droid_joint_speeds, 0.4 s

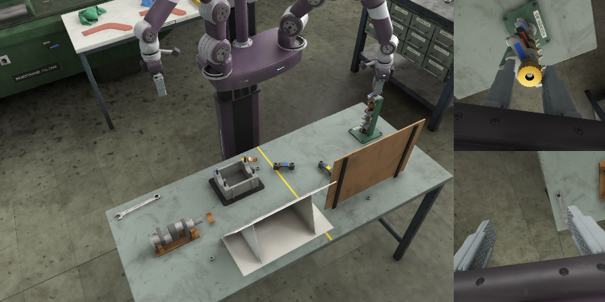R joints 79 -7 12 120 0 54 19, 113 -454 503, 0 0 -100, 99 -14 0, 94. L joints 40 33 29 91 0 27 16, 365 445 276, 0 0 -100, -83 56 0, 37. Torso joints 921. Base. Camera 1292 -694 1364, -63 26 -73, 45 89 -7

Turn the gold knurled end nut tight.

[0.00, 0.00, 0.00, 0.00, 0.00, 0.00, 0.00, 0.00, 0.01, -0.01, 0.01, 0.00, 0.04, 0.00, 1.92, 0.60, 0.000, 0.000, 0.000, 0.000]
